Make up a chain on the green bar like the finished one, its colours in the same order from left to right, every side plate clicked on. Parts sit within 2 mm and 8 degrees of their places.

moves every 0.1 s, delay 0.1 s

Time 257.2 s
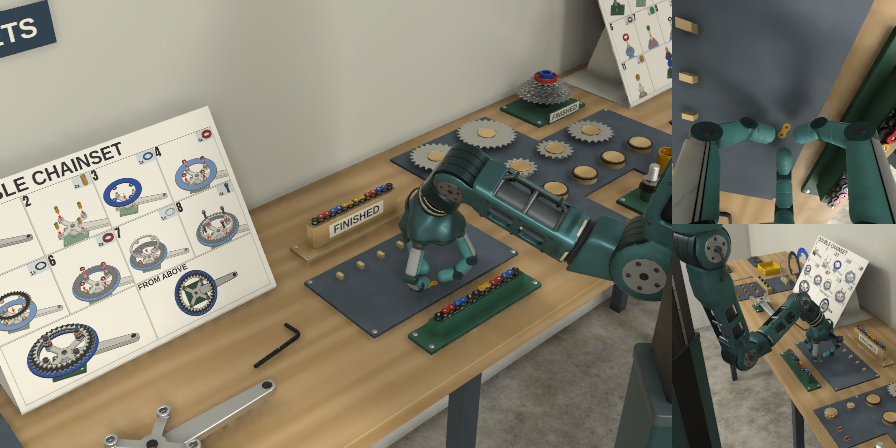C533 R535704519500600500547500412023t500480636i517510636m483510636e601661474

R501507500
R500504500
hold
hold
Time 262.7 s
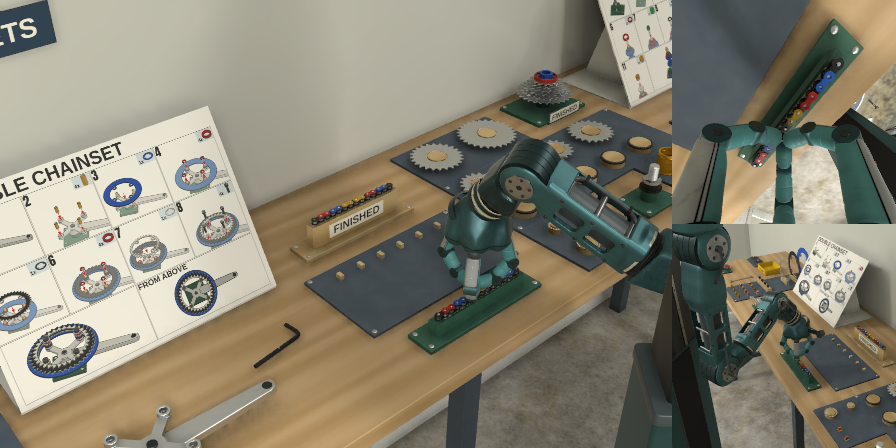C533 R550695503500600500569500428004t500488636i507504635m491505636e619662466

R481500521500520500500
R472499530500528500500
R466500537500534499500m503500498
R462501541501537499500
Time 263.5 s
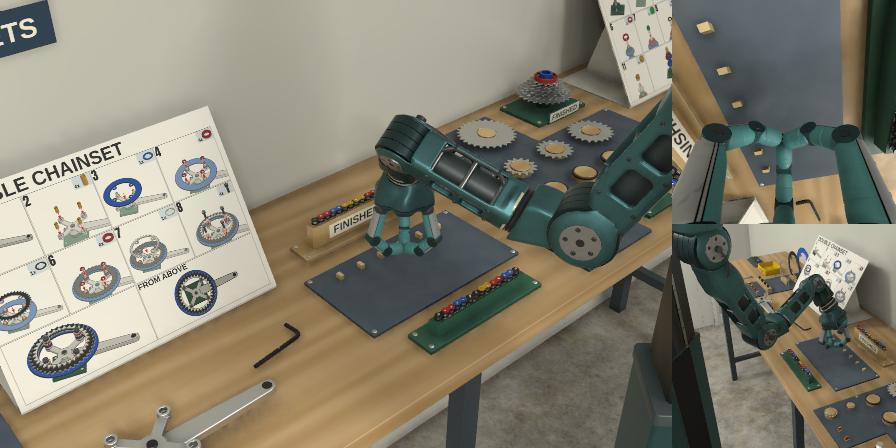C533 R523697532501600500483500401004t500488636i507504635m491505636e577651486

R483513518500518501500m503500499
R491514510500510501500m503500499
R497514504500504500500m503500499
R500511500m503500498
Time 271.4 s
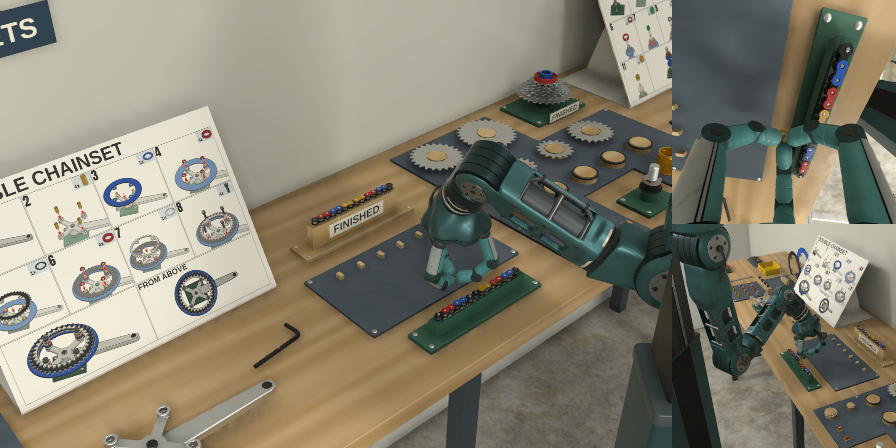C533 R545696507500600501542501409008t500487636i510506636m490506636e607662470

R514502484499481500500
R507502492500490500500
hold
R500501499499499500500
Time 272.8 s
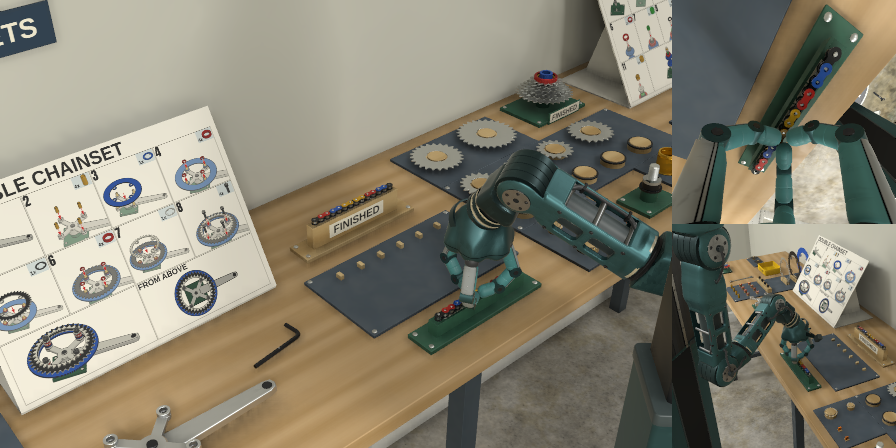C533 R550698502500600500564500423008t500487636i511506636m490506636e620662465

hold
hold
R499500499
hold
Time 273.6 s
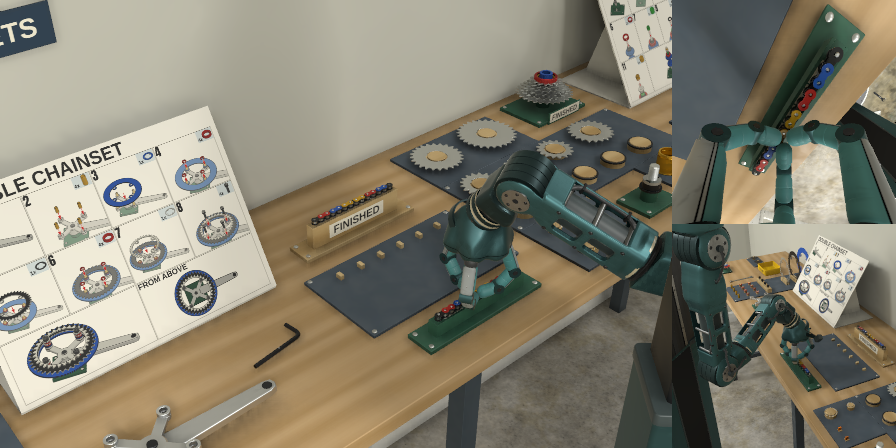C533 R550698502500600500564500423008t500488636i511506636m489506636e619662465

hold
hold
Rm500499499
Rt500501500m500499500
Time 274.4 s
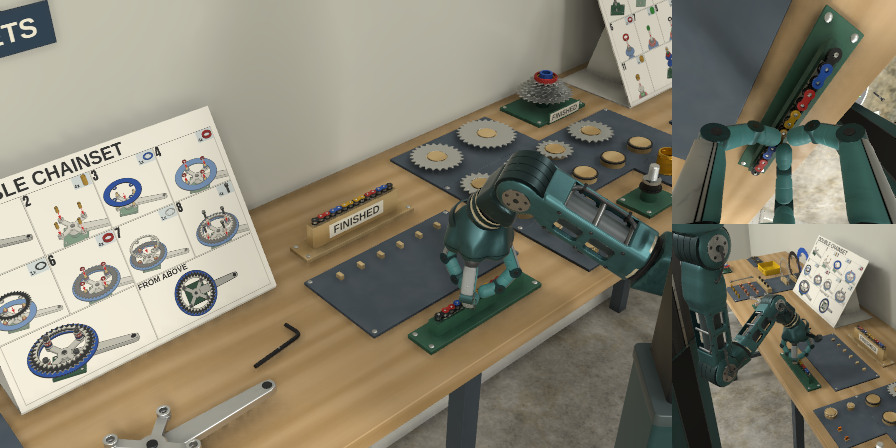C533 R550698502500600500564500423010t500486636i511506636m489506636e620662465

Rt500494500i506503500m494503500
Rt500489500i510506500m490506500
Rt500485501i514508500m486508500
Rt500484505i516509507m484509507
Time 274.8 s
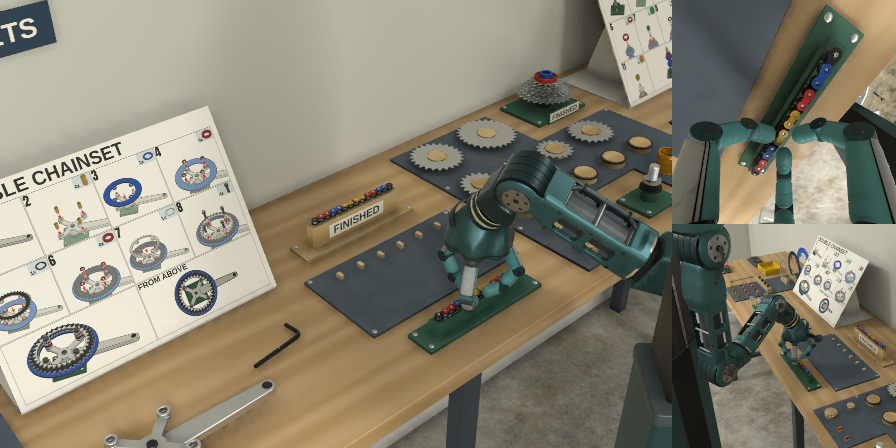C533 R550698502500600500564500423031t500475636i520512636m480512636e620662465

Rt500484512i517510514m483510514
Rt500482515i517510515m483510515
Rt500482511i516509510m484509510
Rt500481505i515509504m485509504
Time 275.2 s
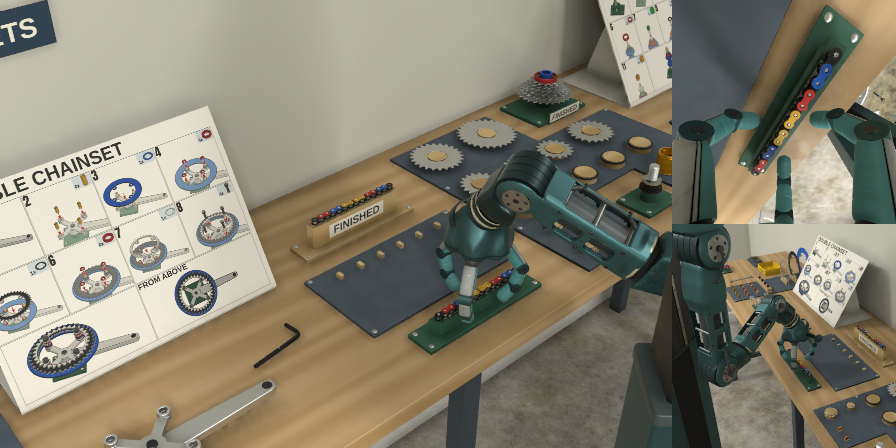C533 R550698502500600500564500423078t500453651i541524652m459524652e620662465

Ri512507501m488507501
hold
Rt500496500
hold
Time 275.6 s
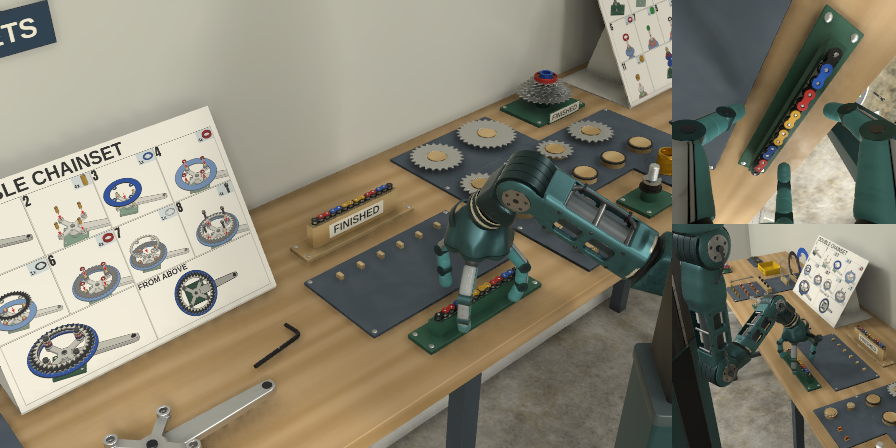C533 R550698502500600500564500423104t500441653i552530653m448530653e620662465

hold
R500497500
R500493500
R500485500
R500479500
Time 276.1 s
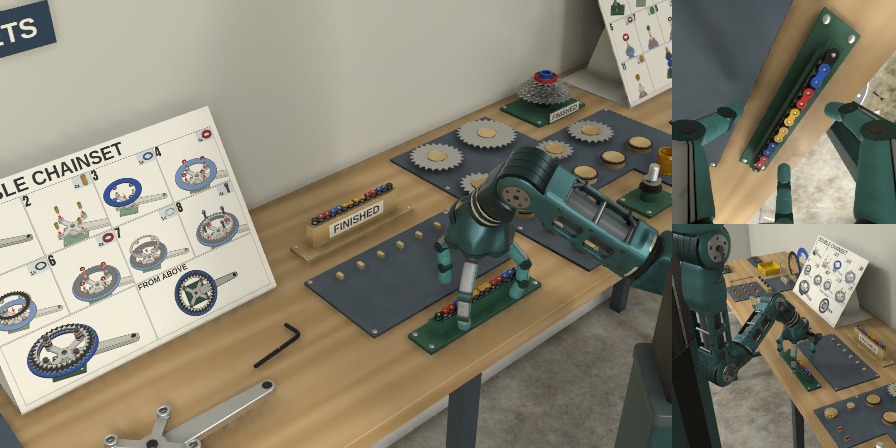C533 R550696501500600500563500423106t500439653i553531653m447531653e619662466

R500478501500504500500
R501482502500510500500
R502489503500516500500
R503496504500521499500
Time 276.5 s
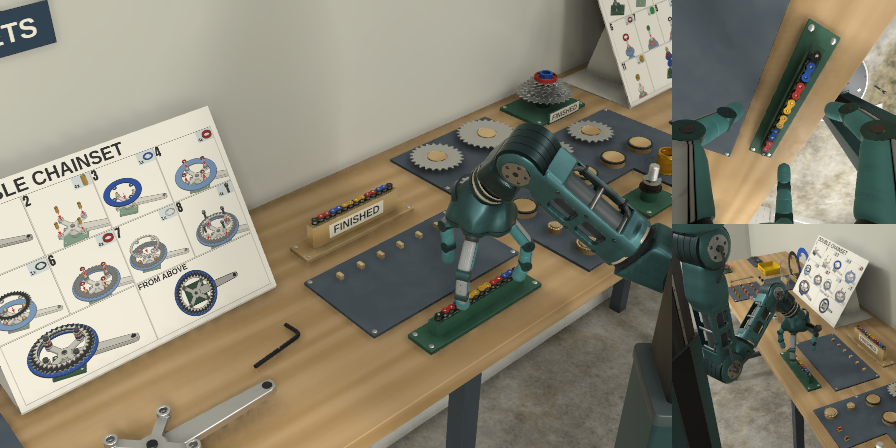C533 R551688502499600500556500417106t500439653i553531653m447531653e615662467

R503499505500524499500
R502500505500523500500
R502500503500518500500
R501500502500513500500
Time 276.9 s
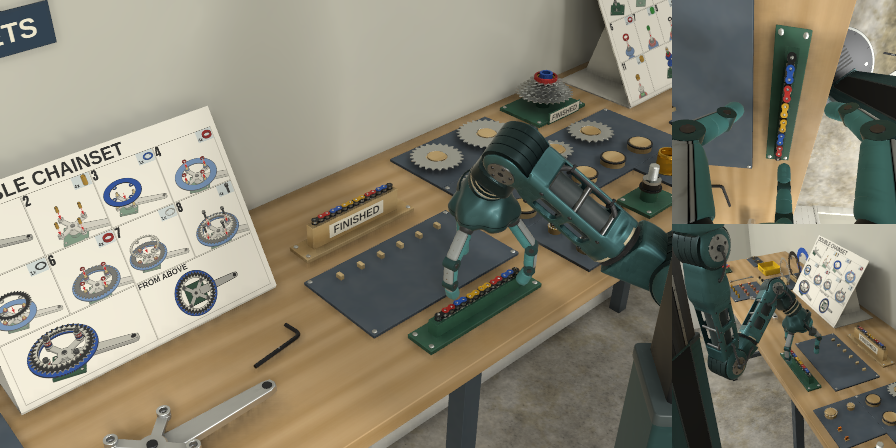C533 R552687504500600500523500403106t500439653i553531653m447531653e610662469

R501500501500507499500
hold
hold
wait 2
R500504500
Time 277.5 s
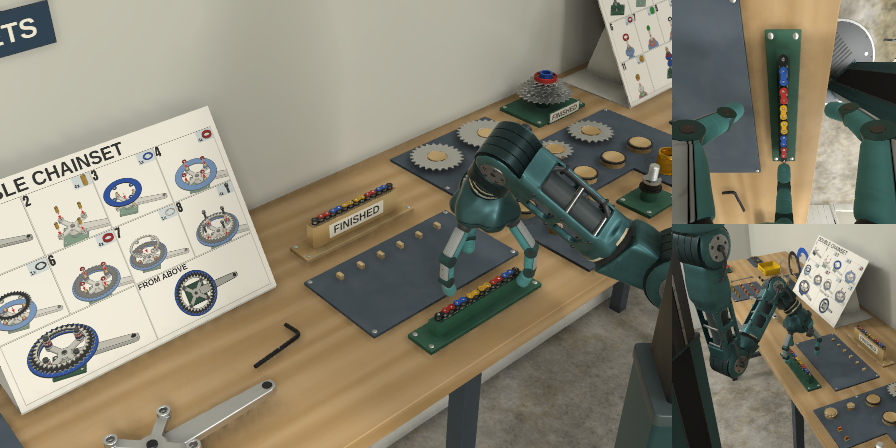C533 R552687504500600500516500401106t500439653i553531653m447531653e609662469

R500508500
R500511500
R500512500
R500512500
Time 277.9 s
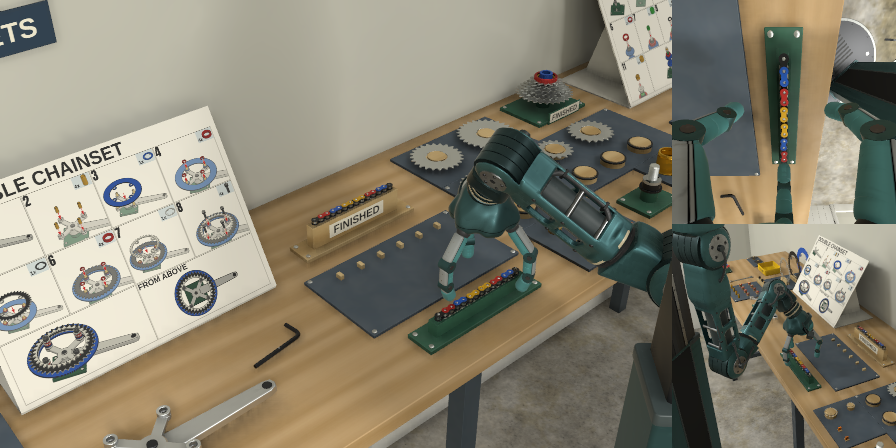C533 R552691504501600500517500401106t500439653i553531653m447531653e611662468

R500512500
R500512500
R501513500
R501515500
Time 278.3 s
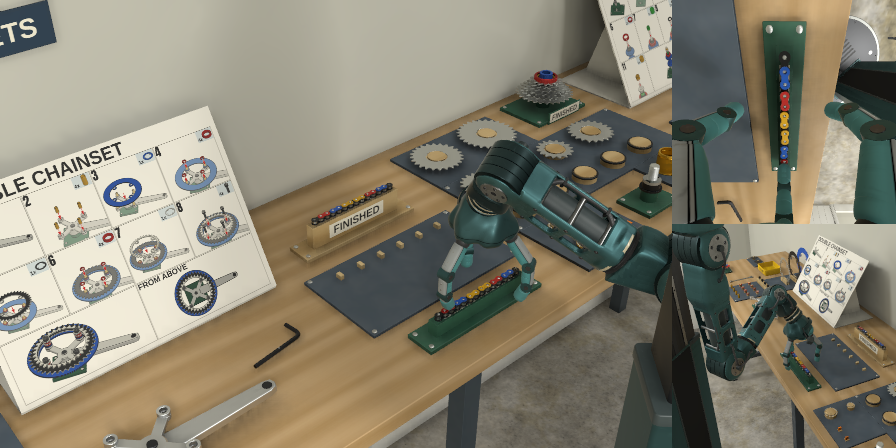C533 R552694504499600499517500401106t500439653i553531653m447531652e612662468

R501517500
R501517500
R501517500m500500504
hold
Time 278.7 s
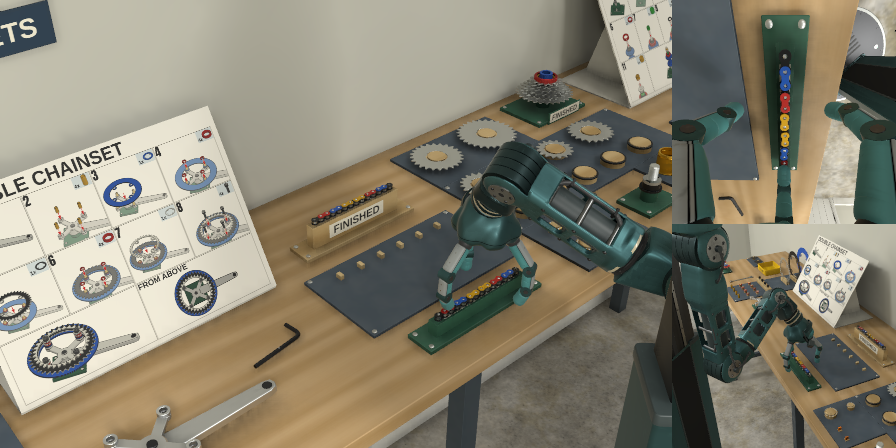C533 R552695504495600497517498401106t500439653i553531653m447531649e614662467

Rm500500505
hold
Rm500500506
R500515500
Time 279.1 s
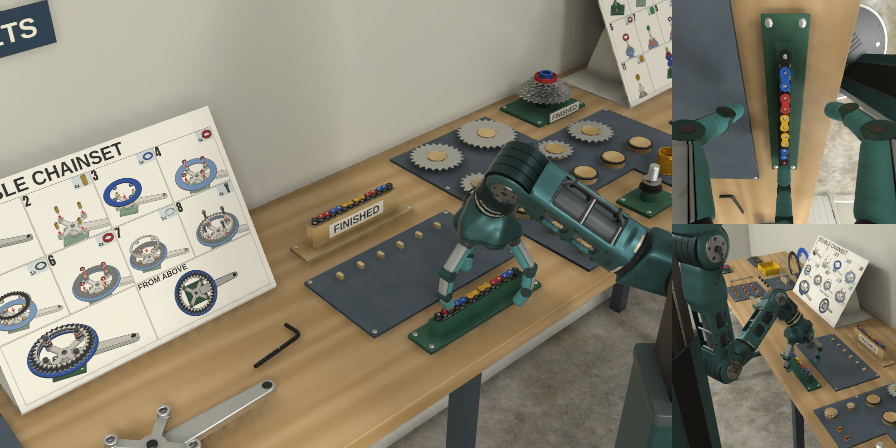C533 R552695504493600497517498402106t500439653i553531653m447531650e615662467

R500510500
R500505500
R500499499
R500493500m499500502
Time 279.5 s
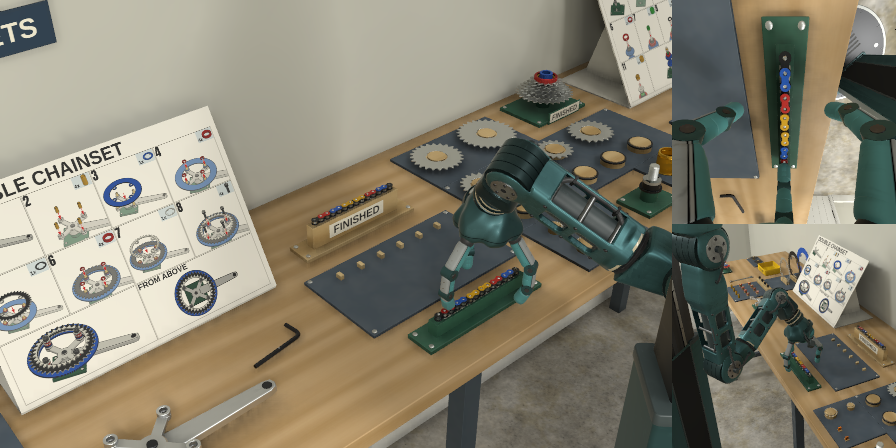C533 R552694505495600497517498401106t500439653i553531653m447531654e614662467

R504491503
R509492507m500500499
R513497509m501500498
R512502509m501500497
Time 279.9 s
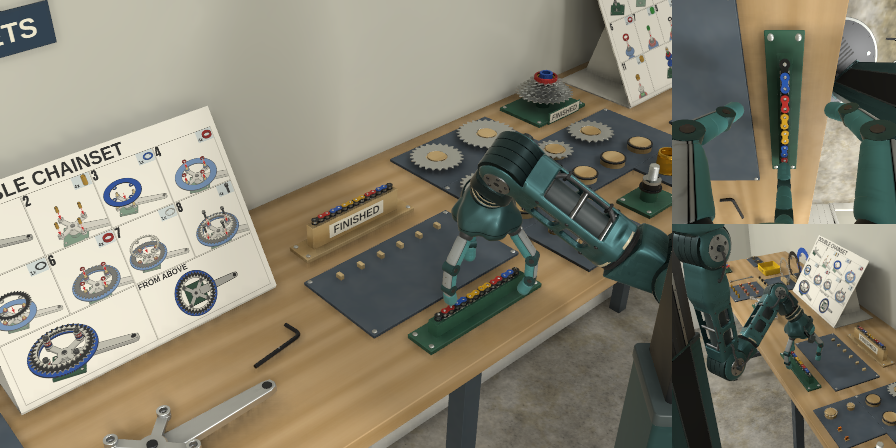C533 R554691506500600499517499401106t500439653i553531653m446531655e612662468

R507508506
R502511502
R500512500
R500514500
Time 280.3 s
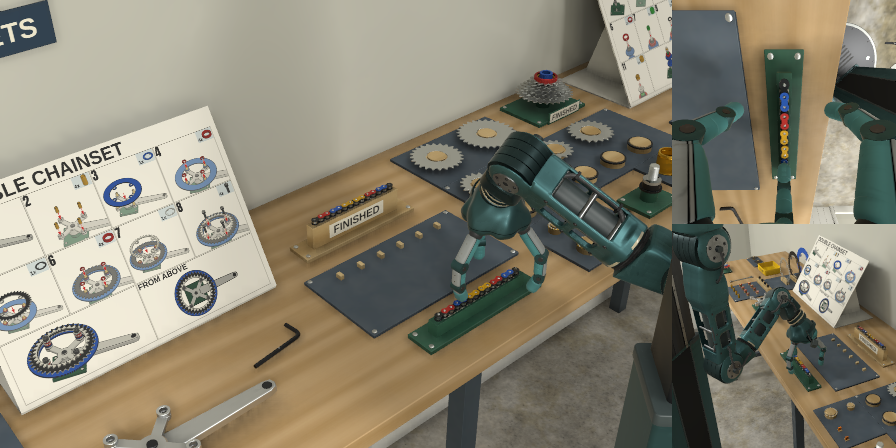C533 R557693509500600500517500401105t500439653i553531653m447530652e615662467

R501517500
R500518500m499501502
R500518500
R500518500m499501504
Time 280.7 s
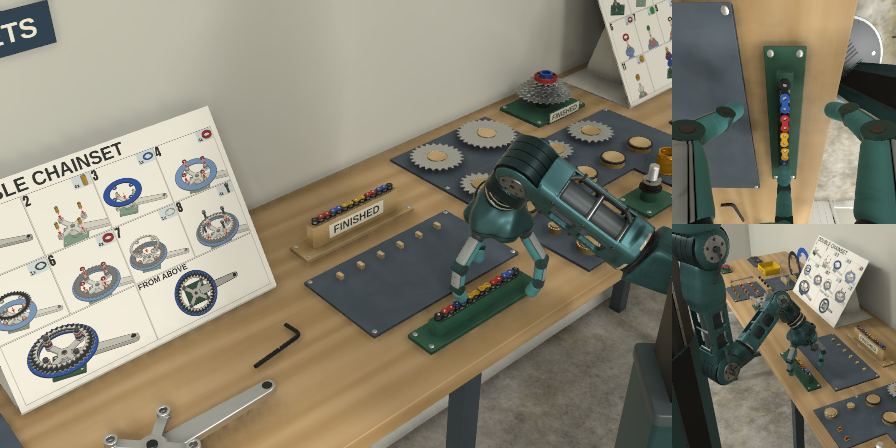C533 R557695508496600498517499402106t500439653i553531653m447530649e617662466

R500517500503501494500m499501505
R500516500
R500510500m498501506
R500504500
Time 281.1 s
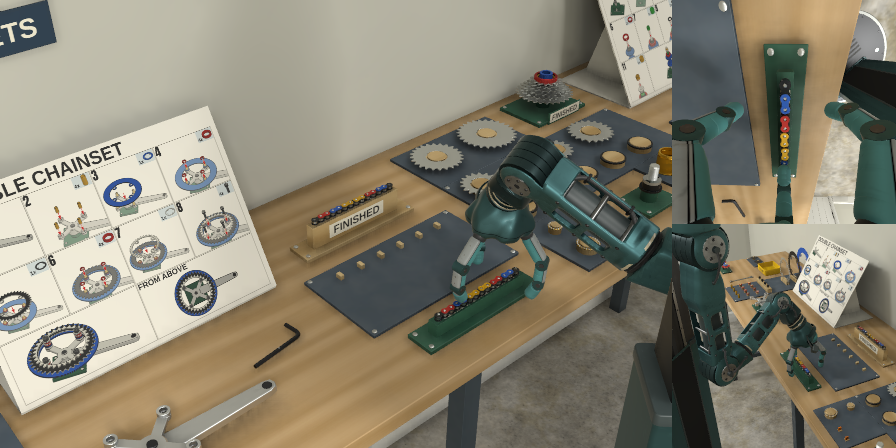C533 R557695509493600497518498402105t500439653i553531653m447530650e617662466

R499498500
R500493500
R504491503
R509492507m500500499
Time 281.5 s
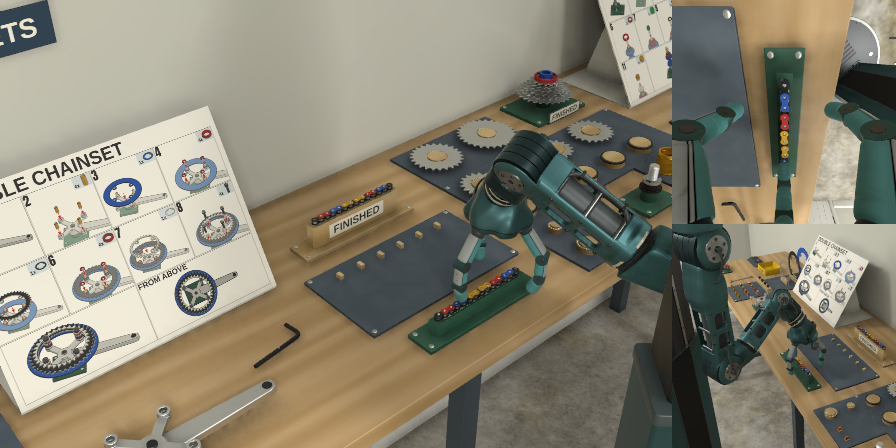C533 R557693509498600498517499401107t500439653i553531653m446531655e616663467

R512497509m501499498
R512502508
R507508505m500500498
R502511502m500500499
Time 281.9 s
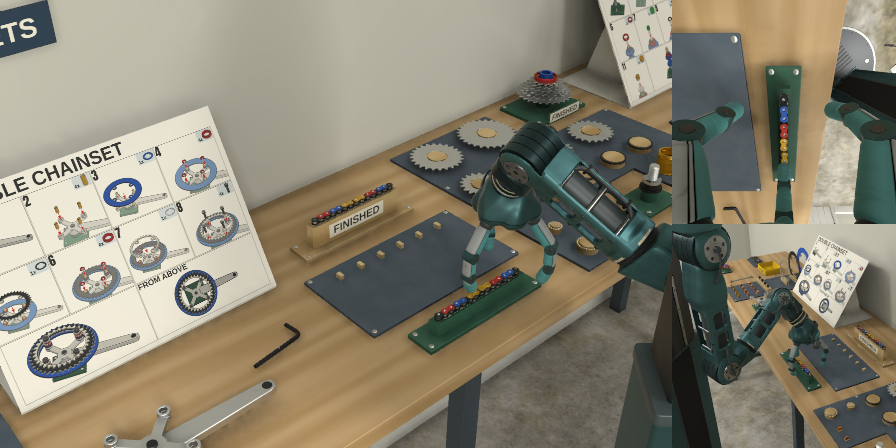C533 R561691512500600500516500401106t500439653i553531653m447531654e617662466

R500512500
R500514500
R501516500
R501518500
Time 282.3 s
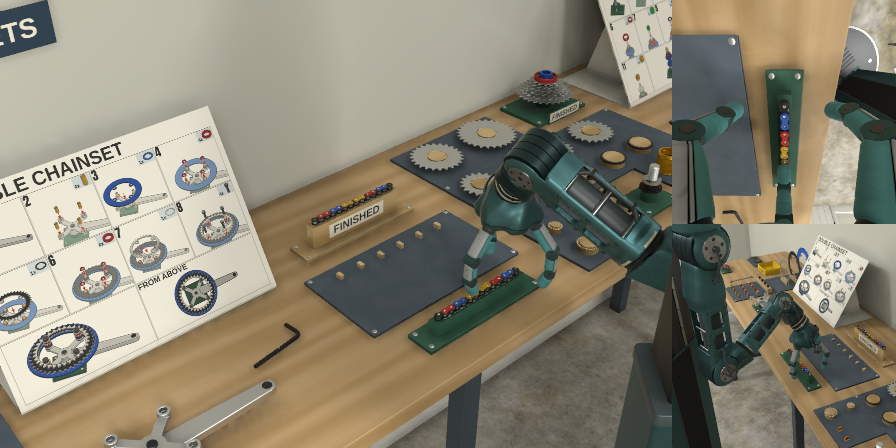C533 R562694513497600499517500401106t500439653i553531653m447531651e619662465

R500519500
R500518500
Rm500500505
hold
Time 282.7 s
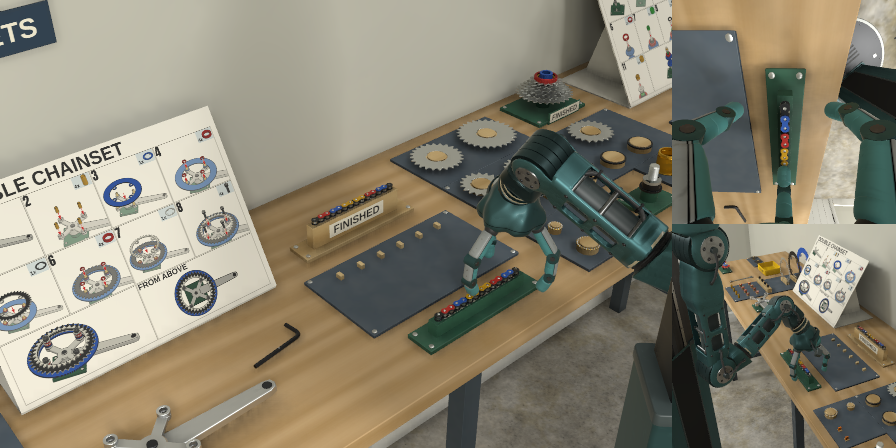C533 R562695513494600498517499402106t500439653i553531653m446531649e619662465

R500510500m500500506
R500504500
R500497499
R500492500m500500503
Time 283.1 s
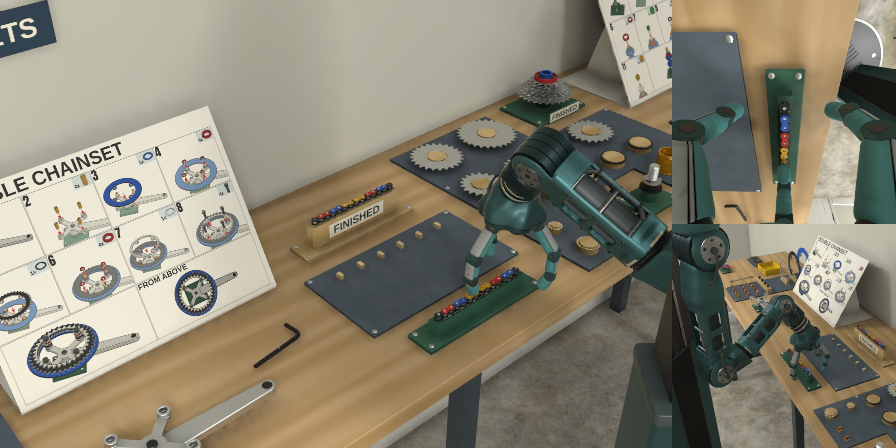C533 R562694513495600497517498401106t500439653i553531653m447531653e619662465

R504491503
R510492507m501500499
R513497509m501500498
R511502509m500500497
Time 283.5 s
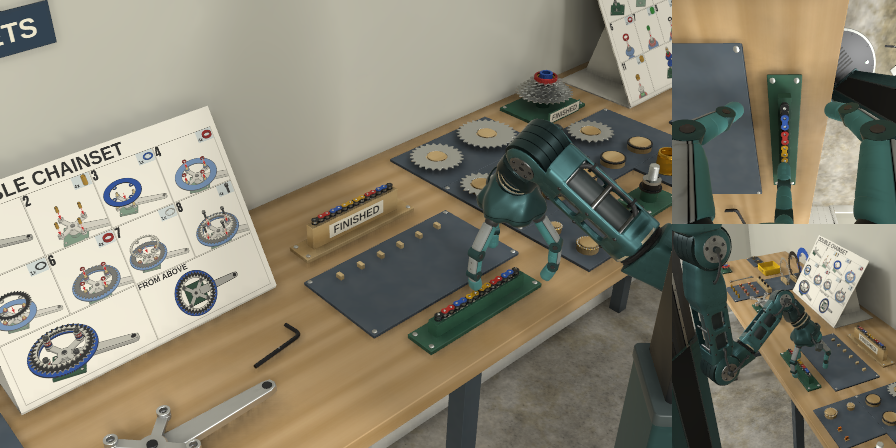C533 R564691514499600500517500401106t500439653i553531653m447531655e618662466

R506508506
R502512502
R500512500
R500513499
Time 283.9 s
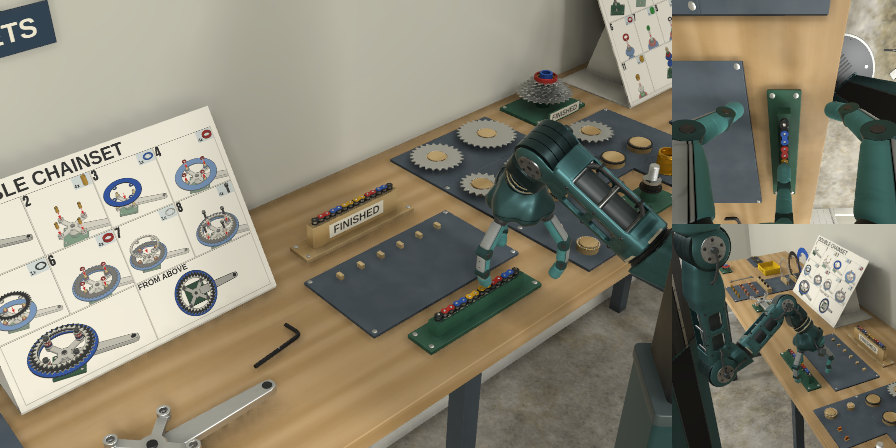C533 R567694517499600500517500401106t500439653i553531653m447531652e619662464

R501516500
R501518500
R500518500m499500503
R500518500
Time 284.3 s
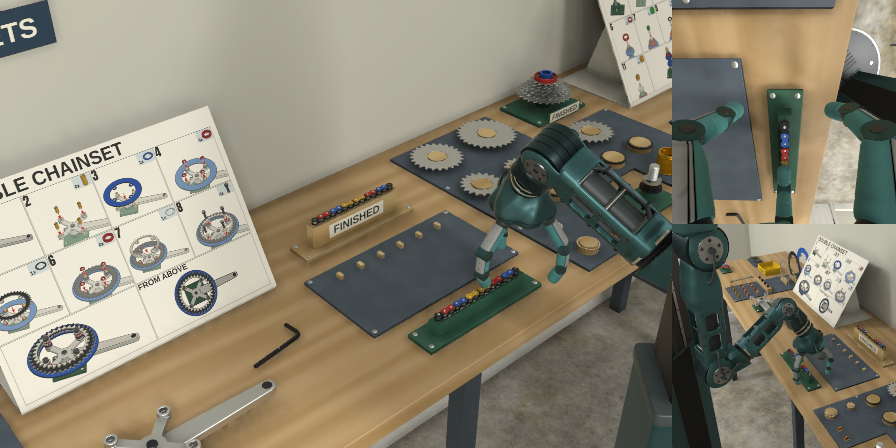C533 R567695517495600498517499401106t500439653i553531653m447531649e620662463

Rm500500505
Rm499500506
hold
Rm499500506
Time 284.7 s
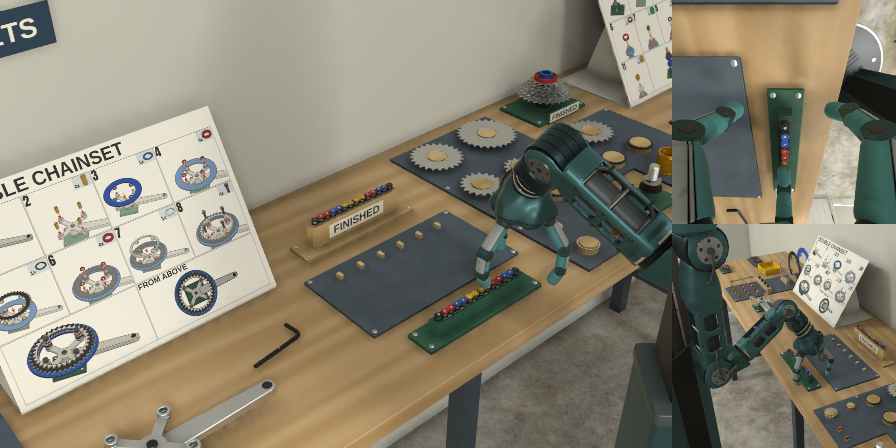C533 R566695517493600497518499402106t500439653i553531653m447531650e621662463

R500516499
R500511499
R500505499m499501505
R499499499
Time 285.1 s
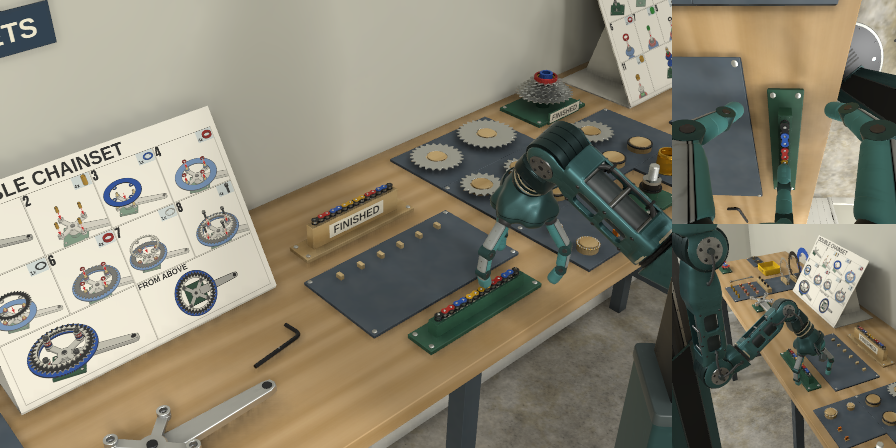C533 R567695517493600497517498402106t500439653i553531653m447531653e620662463

R500493500m499501502
R504492503
R509493507m500500498
R512497509m501500497
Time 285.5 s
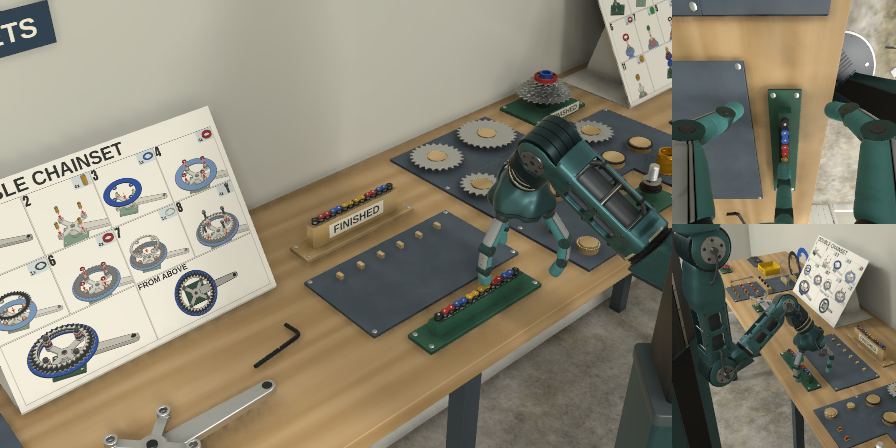C533 R568692518499600499517499401107t500439653i553531653m446531656e619662465

R512502509
R507507505m500500498
R502511502
R500513500
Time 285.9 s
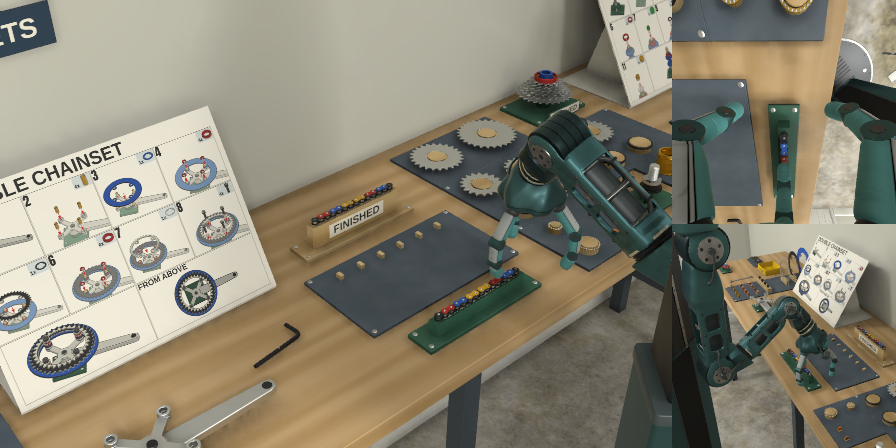C533 R572693521500600500517500401106t500439653i553531653m447531653e620662463

R500514500
R501517500
R501518500
R500518500
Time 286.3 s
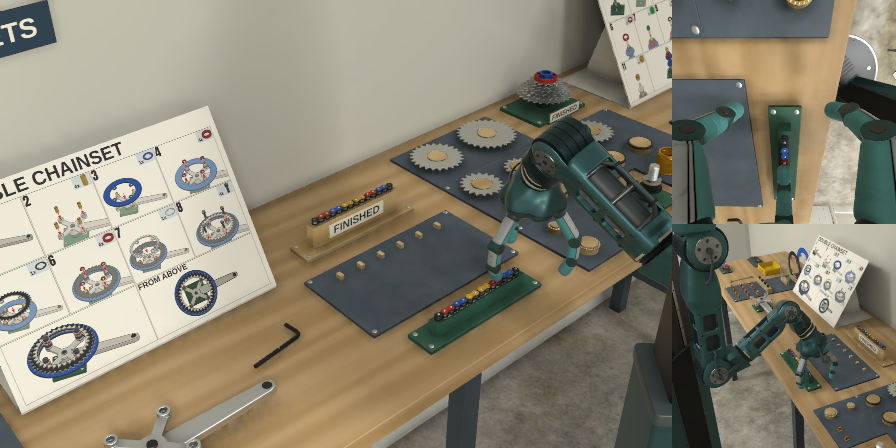C533 R571695521496600499517500401106t500439653i553531653m447531650e620662462

R500518500m500500504
hold
R500516499m500500506
R501510499
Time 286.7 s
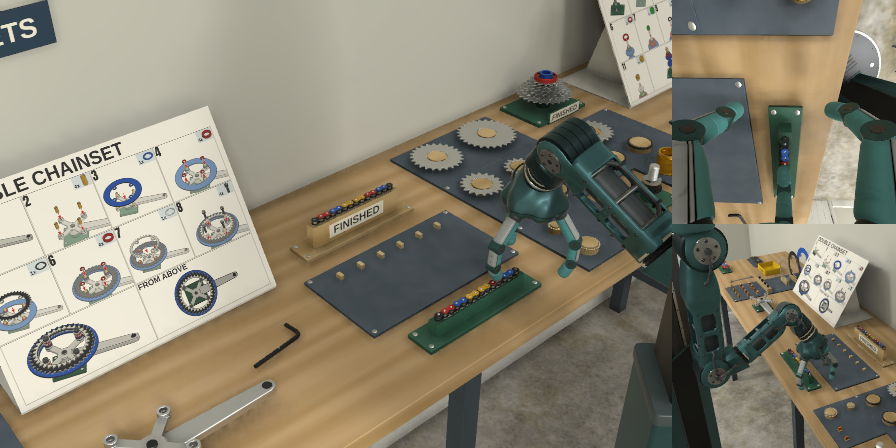C533 R571695521493600498518499402106t500439653i553531653m447531649e621662462

R501504499
R500498499m499501504
R500493500
R504491503
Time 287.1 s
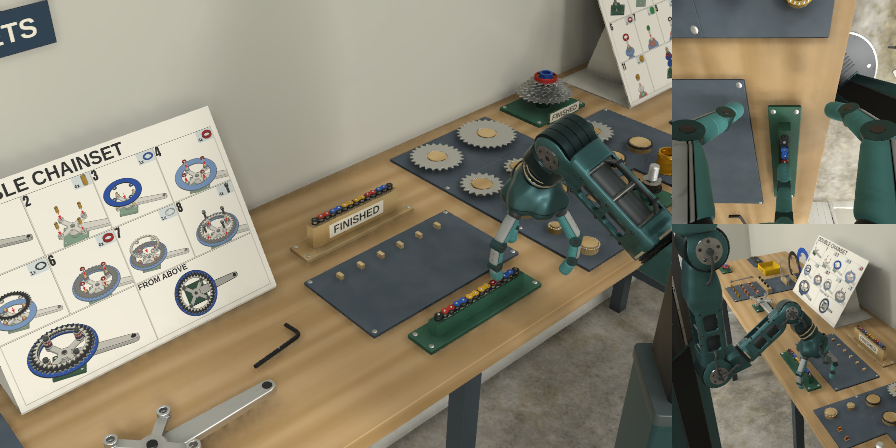C533 R572694521496600498517498401106t500439653i553531653m447530654e620662463

R509492507m500500499
R513497509m501500498
R512502509
R507508506m500500498
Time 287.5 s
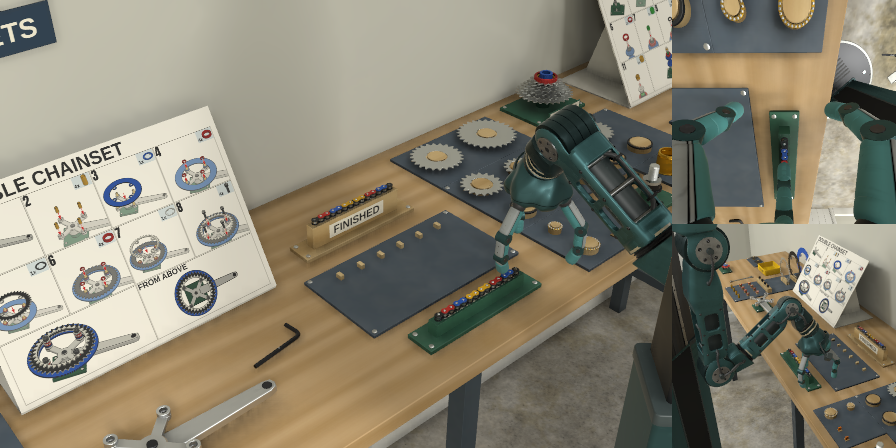C533 R575691524500600500517500401106t500439653i553531653m447531654e619662463

R502512502
R500512499
R500513499
R500516500
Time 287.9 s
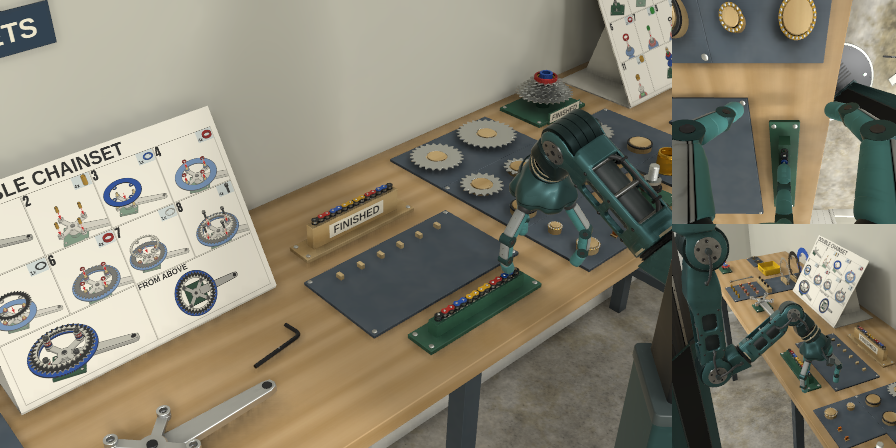C533 R576694525499600500517500401106t500439653i553531653m447530651e620662462

R501518500
R501518500m499501503
R500518500
Rm499501505
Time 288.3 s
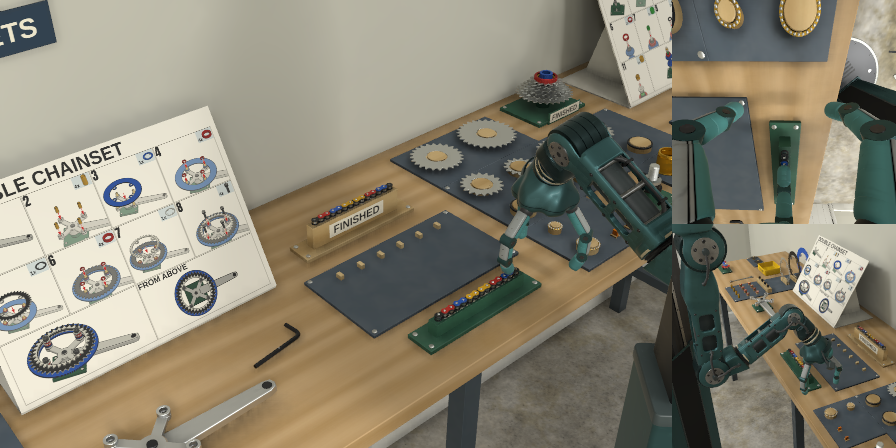C533 R576695525494600498517499402106t500439653i553531653m447531649e620662461

R500517499m499501506
hold
Rm499501506
R500517499m498501506
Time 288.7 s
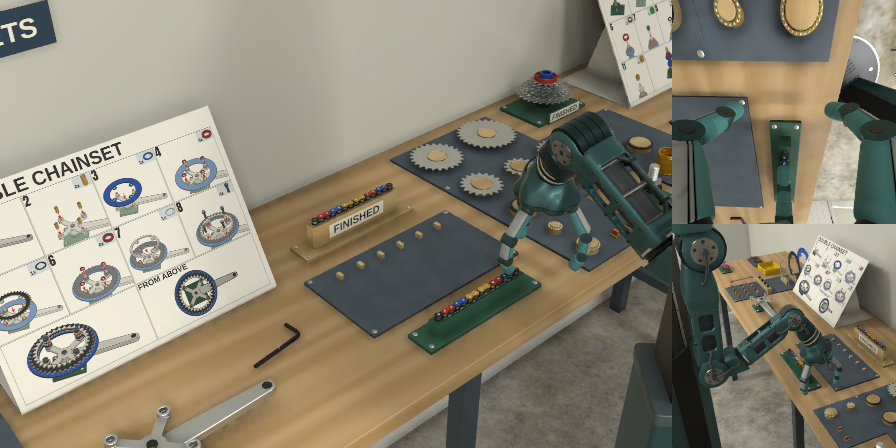C533 R576695525493600498518499402106t500439653i553531653m447530650e620662461

R500514499
R500509499
R499500498
R499491498
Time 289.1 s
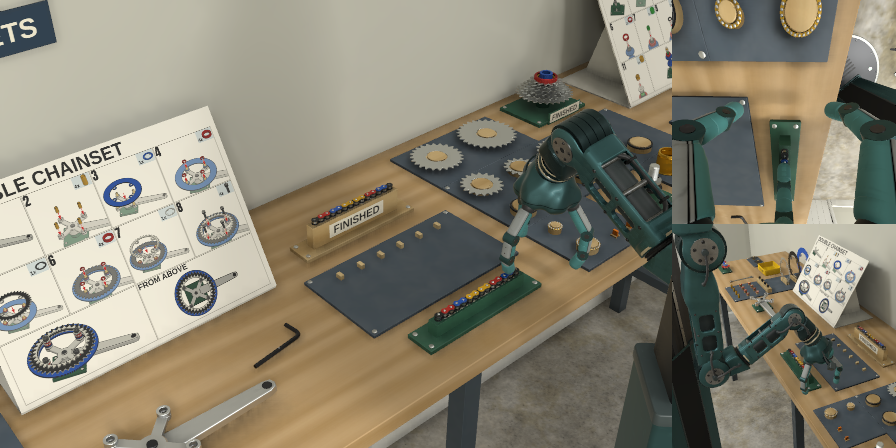C533 R577694525494600497517499402106t500439653i553531653m447530654e620662462

R497485498
R495482496m500500498
R488484488m501499497
R477486481
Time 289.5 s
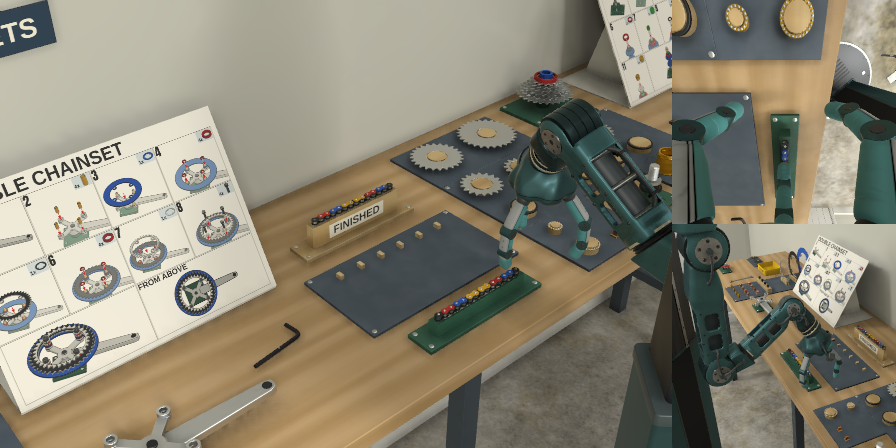C533 R575689524499600500517500401107t500439653i553531653m446531656e618662464

R466487474m500500498
R459489469
R459491469
R464493472
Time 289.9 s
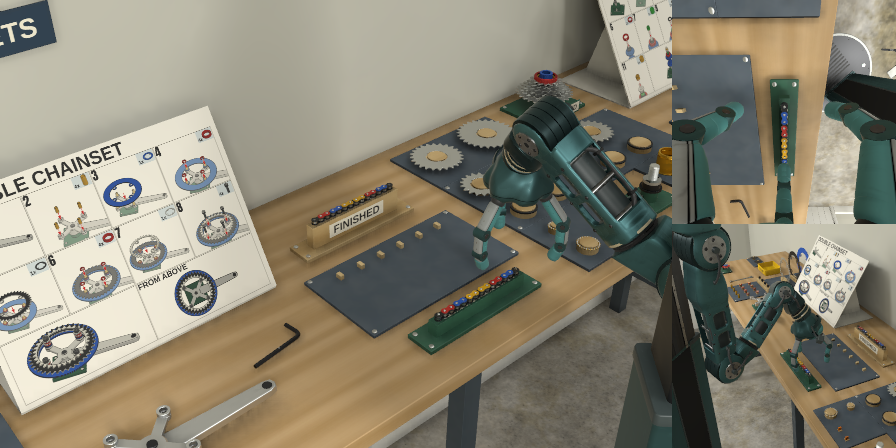C533 R563683513500600501516501401106t500439653i553531653m447531653e613662468

R475497479
R486499488
R495500495
R499500499
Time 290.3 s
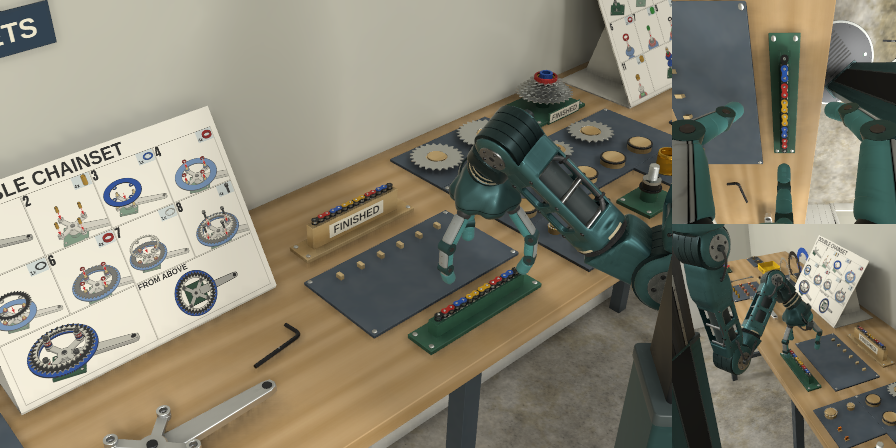C533 R551681504500600501516501401106t500439653i553531653m447531653e605662470

hold
hold
hold
hold
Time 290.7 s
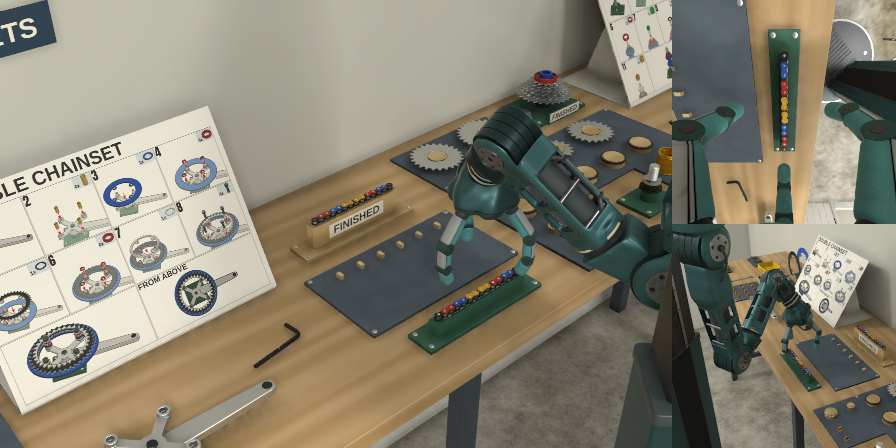C533 R551681504500600500516500401106t500439653i553531653m447531653e605662470

hold
hold
hold
hold
